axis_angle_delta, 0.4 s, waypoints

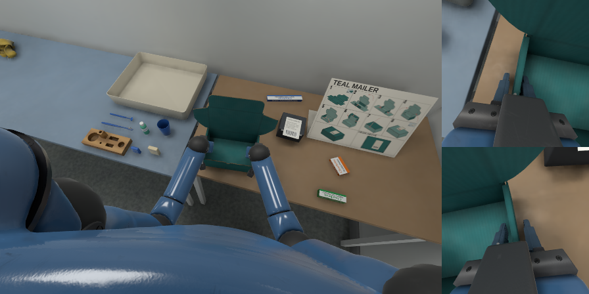R 553 -55 836, 48 -3 -87, 3 -100 4, 36. L 538 193 836, 48 8 -87, 7 -100 -5, 26. Base. Camera 98 15 1669, 47 11 -87, 22 -98 0

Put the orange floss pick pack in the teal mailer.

right position: -0.9 -1.6 6.0; rotation: 0.83 0.45 0.33 8.7; gripper: 7.6
left position: -1.4 0.8 6.4; rotation: -0.21 -0.88 0.42 0.5; gripper: 3.6
base: 0.0 0.0 -0.1
